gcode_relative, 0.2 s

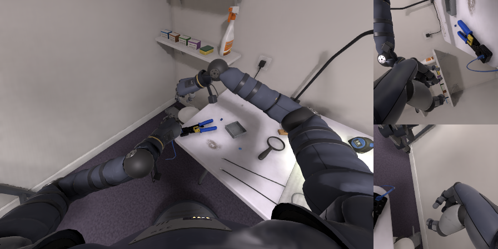R 593 -39 917, 36 7 -93, 4 100 9, 13, tips 15 27 124, 16 66 125, 6 44 74, -10 40 66, -21 39 60. L 453 38 926, 90 20 -38, -24 97 -5, 14, tips 15 -26 124, 15 -67 125, 6 -43 74, -10 -40 66, -21 -39 60. Base. Head -6 52. Camera 125 -8 1320, 62 -6 -78, -10 -100 0

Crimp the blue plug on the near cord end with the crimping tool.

T1 G91 G1 X0.0 Y0.0 Z0.0 A0.0 B0.0 C0.0 S13.6
M100 (base) 0.0 0.0 -4.7
